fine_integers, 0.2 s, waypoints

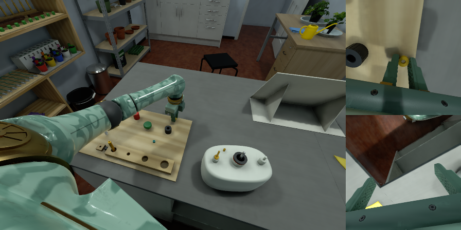R 305 -290 189, 0 0 -100, 0 100 0, 110. L 560 327 29, 1 1 -100, 99 16 1, 18. Base. Head 35 47. Camera 141 45 598, 56 39 -74, 57 -82 0
30523,-28965,18866,8,-31401,5,11000,55987,32668,2879,20408,23877,118,1848,0,0,0,6096,8264

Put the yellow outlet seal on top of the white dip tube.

30508,-28953,18876,8,-31407,6,11000,55927,32111,4427,20394,23876,105,1763,-1,3,0,6101,8254
